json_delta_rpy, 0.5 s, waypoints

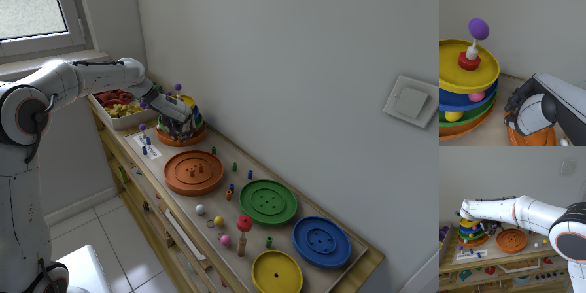R 594 313 92, 0 0 -100, 86 -51 0, 4, tips 21 52 177, 34 78 178, 9 78 178, -15 60 80, -31 59 72. Base. Camera 215 -412 663, 49 62 -61, 79 -61 2

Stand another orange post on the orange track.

{"arm": {"position": {"x": -13.8, "y": -32.9, "z": 7.6}, "rotation": {"roll": 0.1, "pitch": -0.4, "yaw": 22.0}, "grip": 0.00, "thumb": {"thumb_x": 1.0, "thumb_y": 17.5, "thumb_z": -5.5}, "index": {"index_x": -1.8, "index_y": -9.2, "index_z": -3.1}, "middle": {"middle_x": -0.3, "middle_y": -9.2, "middle_z": -4.2}, "ring": {"ring_x": -0.4, "ring_y": 0.8, "ring_z": -0.5}, "little": {"little_x": 1.0, "little_y": -1.0, "little_z": 1.5}}, "base": {"forward": -0.5, "left": 0.2, "turn_left": 0.0}}
